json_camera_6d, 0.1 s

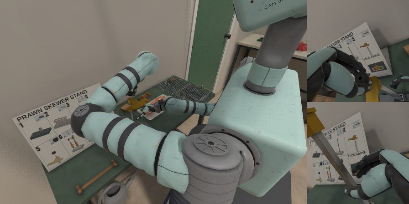R -98 75 819, -68 66 -31, -69 -45 57, 27, tips 13 20 105, 20 60 105, 5 59 105. L -109 -43 708, 3 72 69, 96 18 -22, 18, tips 12 -22 104, 21 -52 106, 5 -54 105. Base. Camera 727, -2 -78 -63
{"right": {"position": [-0.098, 0.075, 0.819], "rotation": [-0.236, -0.603, -0.762, -0.690, -0.448, 0.568], "gripper": 0.027, "thumb": [0.013, 0.020, 0.105], "index": [0.020, 0.060, 0.105], "middle": [0.005, 0.059, 0.105]}, "left": {"position": [-0.109, -0.043, 0.708], "rotation": [0.281, -0.668, 0.689, 0.959, 0.176, -0.220], "gripper": 0.018, "thumb": [0.012, -0.022, 0.104], "index": [0.021, -0.052, 0.106], "middle": [0.005, -0.054, 0.105]}, "base": [0.000, 0.000, 0.000]}

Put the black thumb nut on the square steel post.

{"right": {"position": [-0.103, 0.080, 0.816], "rotation": [-0.237, -0.602, -0.762, -0.690, -0.448, 0.568], "gripper": 0.017, "thumb": [0.013, 0.026, 0.105], "index": [0.020, 0.055, 0.105], "middle": [0.005, 0.054, 0.105]}, "left": {"position": [-0.109, -0.043, 0.708], "rotation": [0.281, -0.668, 0.689, 0.959, 0.177, -0.220], "gripper": 0.003, "thumb": [0.014, -0.039, 0.099], "index": [0.019, -0.042, 0.103], "middle": [0.005, -0.048, 0.103]}, "base": [0.000, 0.000, 0.000]}
